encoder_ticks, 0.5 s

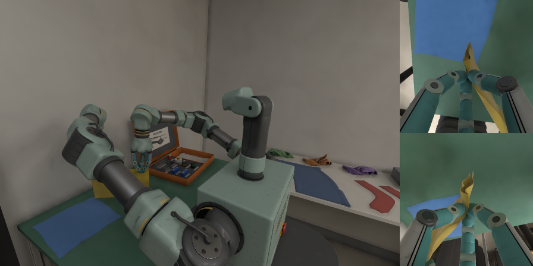R joints 109 16 -87 86 -114 118 77, 510 -25 234, 5 5 -100, -71 71 0, 0, tips 0 -11 147, 6 3 149, -4 6 149. L joints 115 6 -115 46 -98 112 -47, 640 105 234, 5 5 -100, 71 -71 1, 0, tips 0 12 147, 6 -3 148, -4 -3 148. Torso joints 330. Base. Camera -99 442 622, 53 -80 -28, -83 -56 4
3283,2231,1060,3029,749,3386,2927,0,0,-11,147,6,3,149,-4,6,149,3352,2119,745,2568,928,3318,1518,0,0,12,147,6,-3,148,-4,-3,148,330,0,0,2048

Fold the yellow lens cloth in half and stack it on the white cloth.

3284,2230,1061,3031,749,3387,2930,20,0,7,137,-20,-12,131,20,-12,131,3354,2123,746,2577,928,3316,1522,16,0,-6,138,-17,10,132,19,11,131,330,14,-143,1974
